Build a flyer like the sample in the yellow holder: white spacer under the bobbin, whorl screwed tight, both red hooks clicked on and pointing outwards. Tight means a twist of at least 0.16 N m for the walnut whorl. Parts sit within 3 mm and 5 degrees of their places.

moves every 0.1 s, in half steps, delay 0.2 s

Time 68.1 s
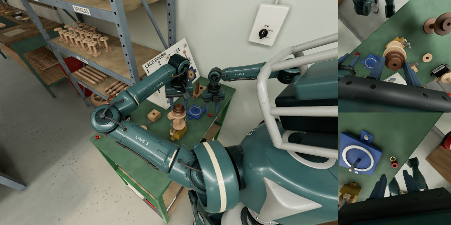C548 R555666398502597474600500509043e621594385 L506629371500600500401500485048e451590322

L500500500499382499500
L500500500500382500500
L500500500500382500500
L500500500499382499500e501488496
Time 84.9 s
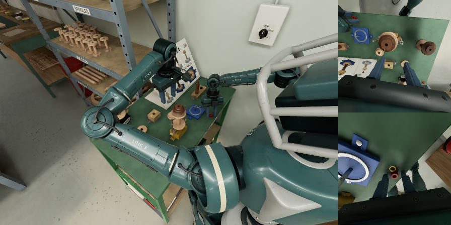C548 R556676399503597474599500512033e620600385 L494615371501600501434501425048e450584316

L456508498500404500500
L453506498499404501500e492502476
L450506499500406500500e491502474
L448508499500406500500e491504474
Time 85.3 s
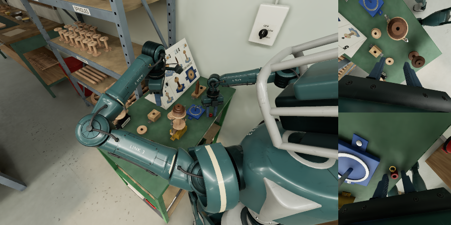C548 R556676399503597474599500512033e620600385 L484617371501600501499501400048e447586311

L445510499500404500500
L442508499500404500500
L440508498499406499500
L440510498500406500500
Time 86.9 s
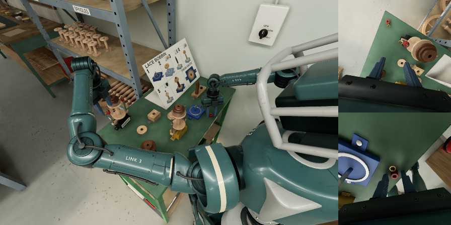C548 R556676399503597475599500512033e620600385 L421626368501600500532500595048e443592299

L425588500500476503500
L446610500500490503500e500526518
L460618502501496501500
L472608502501498501500
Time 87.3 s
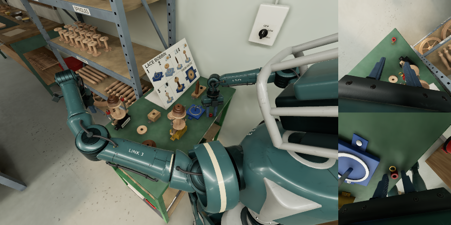C548 R556676399503597475599500512033e620600385 L401641367501600500503500600048e444595307

L479594503
L487566502
L494540500
L499518501500500500500
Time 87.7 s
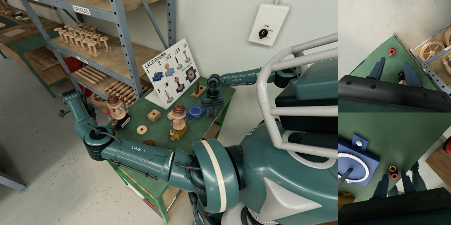C548 R556676399503597475599500512033e620600385 L396662367500600500501500600048e445602311

hold
hold
hold
R500500500500500500468
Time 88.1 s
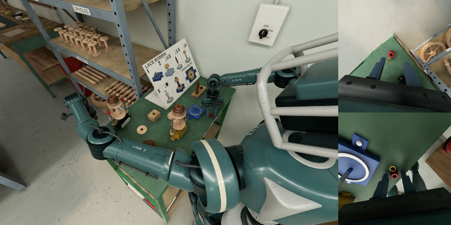C548 R556676399503597474599500512033e620600385 L395666368500600500502500600048e445604312

hold
hold
hold
hold
hold
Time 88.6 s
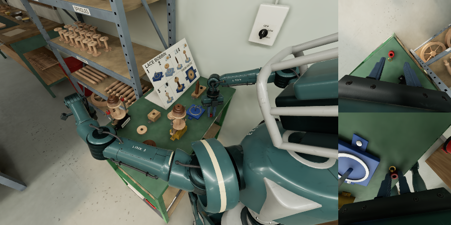C548 R556676399503597474599500512019e620600385 L395666368500600500502500600048e445604312

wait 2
R499482499
R493460496500504500500
R470434489500516500500
R448418480499528499500
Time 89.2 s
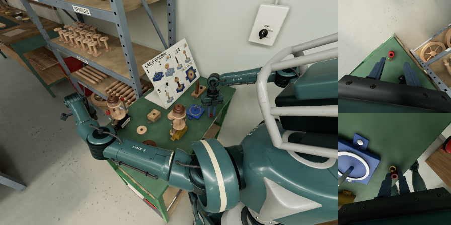C548 R556674399503597474599500512018e620599385 L395666368500600500502500600048e445604312

R428410473500536500500
R422408470500540500500e455448479
R419408468500542500500
R419410468500544500500
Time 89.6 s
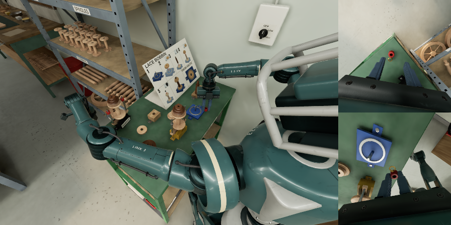C548 R544656394498597474600500490018e615592383 L395666368500600500502500600048e445604312

R419410471500544500500
R420414472501542501500
R420434472501540501500
R428462473501538501500
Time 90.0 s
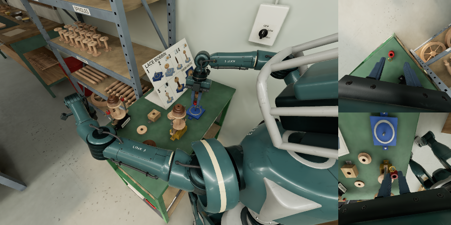C548 R526636388490597476591500459018e604582377 L395666368500600500502500600048e445604312

R454494483500524500500
R481514494500510500500
R497516500
R500508500
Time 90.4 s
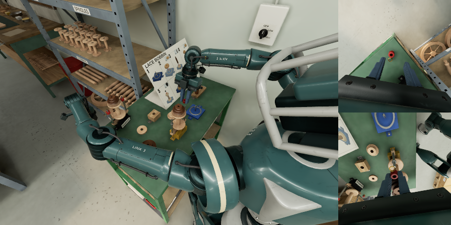C548 R514630383485597479580499440018e593578370 L395666367500600500502500600048e445604312

hold
hold
R504508498499502501500
R505516497
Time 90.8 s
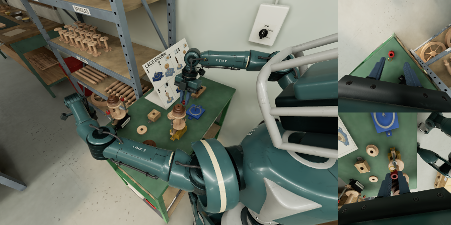C548 R514632383485597480580500440018e593579370 L395666368500600500502500600048e445604312

R505520497497502500500
R503520497
R500518500
R500516500
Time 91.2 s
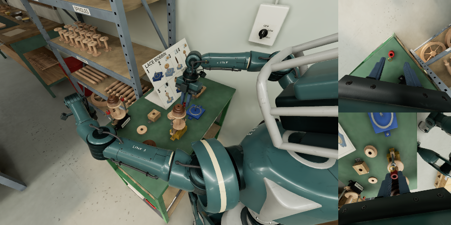C548 R515635382484596478579499438018e595580372 L395666368500600500502500600048e445604312

hold
hold
R500500500
hold
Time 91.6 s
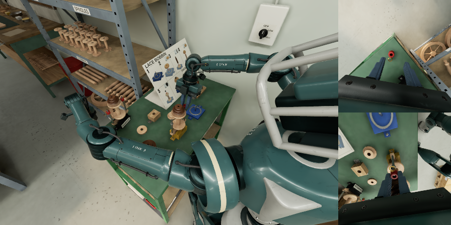C548 R515637382484596479579499439018e595581372 L395666368500600500502500600048e445604312

R500502500
R500508500
R500516500e501498499
R500522500
R499522499
R500520500
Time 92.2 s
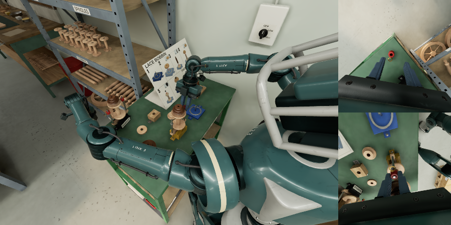C548 R515640382484596479579499439018e595582373 L395666368500600500502500600048e445604312

R501516499
R501522499500500500500
R499526499
hold
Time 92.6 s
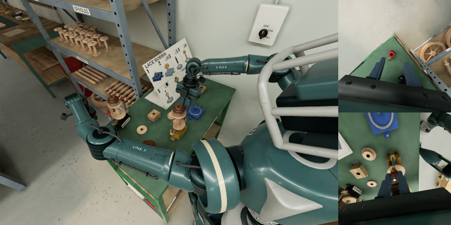C548 R515642382483596479579500438018e595582373 L395666367500600500502500600048e445604312

hold
R500516497
R500508497
R500500497
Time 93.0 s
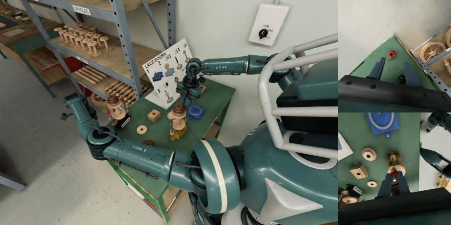C548 R515642383483596479579500438018e595582373 L395666367500600500502500600048e445604312

R500492497
hold
hold
R500496500
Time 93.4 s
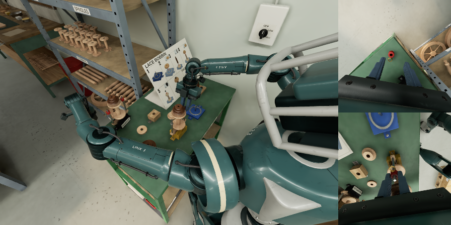C548 R515641382484596479579500438018e595582373 L395666368500600500502500600048e445604312

R500496500
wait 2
R501502499
R501506499
hold
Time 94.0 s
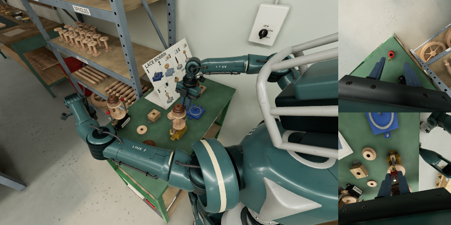C548 R515641382484596479579500438018e595582373 L395666368500600500502500600048e445604312

hold
hold
R500500500500500500514 L495514490500500500484
R500498500 L492528482500498500500
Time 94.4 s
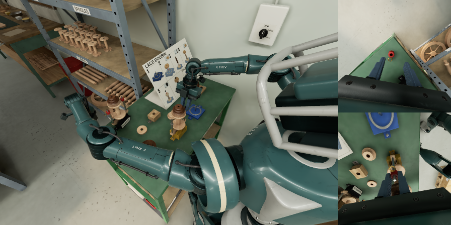C548 R515642382484596479579500438018e595582373 L395666368500600500502500600048e445604312

R500482500 L492542485
R504464501 L497548495
R528462511503500497500 L499542499
R555472522505500494500 L500528500
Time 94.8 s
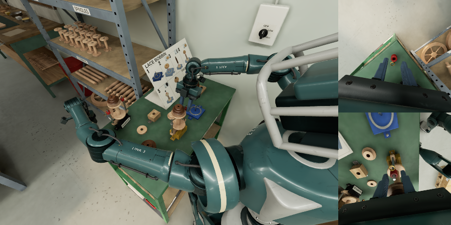C548 R515640382483596479579500438032e595582373 L394671365500600500501500600032e445606311

R585502533509500492500 L501512501
R609528543511500491500
R617542546512500489500e590482519
R617542546512500489500e586484512
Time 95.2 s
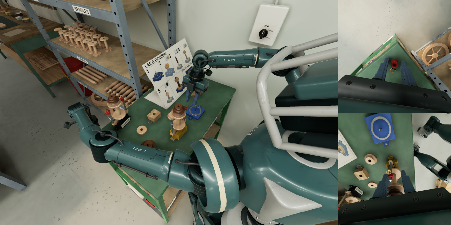C548 R525635387487598483579500438032e604576375 L394678365500600500501500600032e445609312

R617540546512500489500e586490509 L499500499
R616540544512500489500e581494505
R606538541512500489500
R587534535509500492500
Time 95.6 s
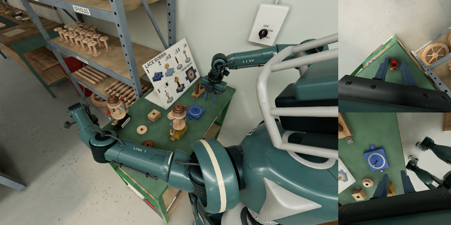C548 R551644396494600493579500438032e624574379 L394678365500600500501500600032e445609312

R555532522505500494500
R526528510503500497500
R506516502
R500506500
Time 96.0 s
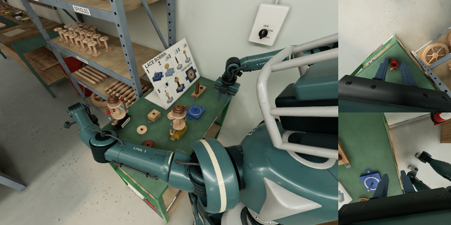C548 R569652404499600500579500438032e636574379 L394678365500600500501500600032e445609312

hold
R500500500
L500500500500500500468
hold
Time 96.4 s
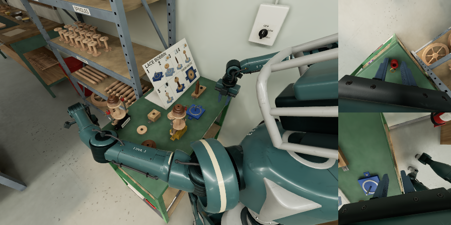C548 R570654404500600500579500438032e636575379 L394678365500600500501500600032e445609312

hold
hold
hold
hold
